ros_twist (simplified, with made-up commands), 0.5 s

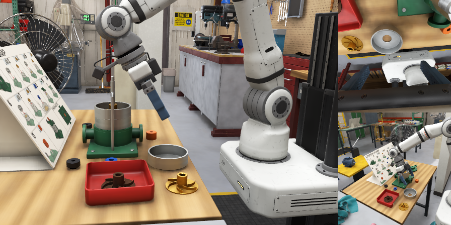R 417 125 138, -50 -1 -87, 0 -100 1, 110. Camera 516 869 319, -16 -96 -25, -99 15 3

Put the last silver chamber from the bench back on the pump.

twist: {linear: {x: -0.030, y: 0.031, z: -0.139}, angular: {x: 0.00, y: 0.00, z: 0.00}}
gripper: {position: 0.110}
